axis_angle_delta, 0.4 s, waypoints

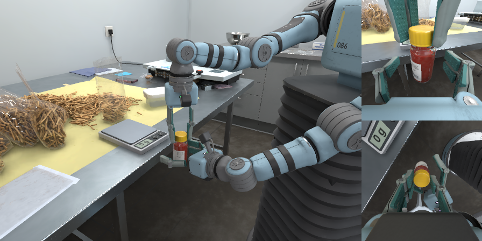R 539 -80 857, -1 0 -100, -100 8 1, 37. L 545 -90 788, 45 -87 -21, -89 -46 0, 100. Camera 687 508 1173, -22 -88 -41, -97 24 2

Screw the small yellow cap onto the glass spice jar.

right position: 0.4 -2.3 1.5; gripper: 1.5
left position: -0.1 0.0 0.0; rotation: 0.09 -0.91 0.40 0.8
